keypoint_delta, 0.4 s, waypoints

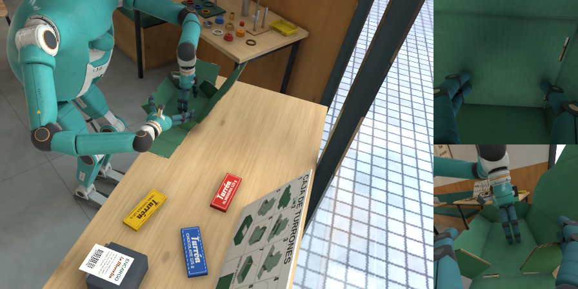R -82 858 1057, 35 7 94, 93 9 -35, 126, tips 0 -85 140, 12 84 141, -12 87 139. L -21 940 1184, 10 99 -5, 35 1 94, 111, tips 0 65 145, 12 -63 147, -12 -63 147. Base. Camera 959, 7 70 71, 100 -10 0

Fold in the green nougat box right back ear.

R476520509502521500502481500t500500500i500500500m500494504 L499514499499497501503503509t500497501i500497501m500501500 B500500500
